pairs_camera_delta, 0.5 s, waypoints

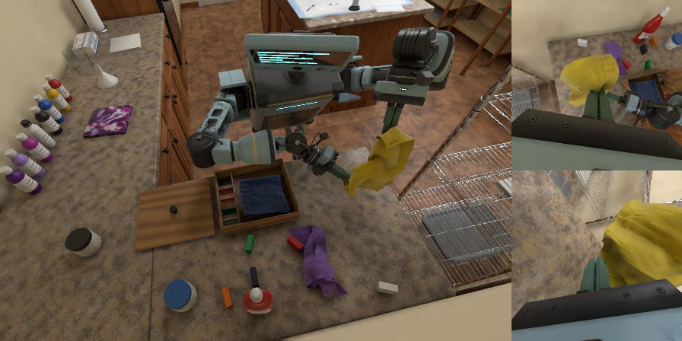R 304 22 826, 84 54 6, 31 -38 -87, 2. L 356 -108 656, -10 93 36, -97 -17 18, 2. Base. Camera 1763, -5 -57 -82

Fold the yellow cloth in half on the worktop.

R: position x=+0 y=+0 z=+0 grip=-1 | L: position x=+0 y=+0 z=+0 grip=-2
